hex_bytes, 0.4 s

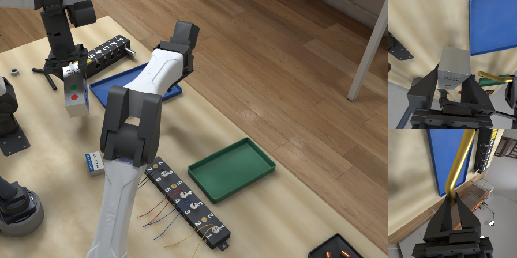R -76 760 902, -19 70 68, -61 -63 48, 15. L -286 754 903, 17 95 -27, 97 -12 19, 50. Camera 881, 3 72 69, 100 -4 0

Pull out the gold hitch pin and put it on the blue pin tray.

8CB820A9D9CC708AF1ED67E36FA7C780F7FE7F87AE
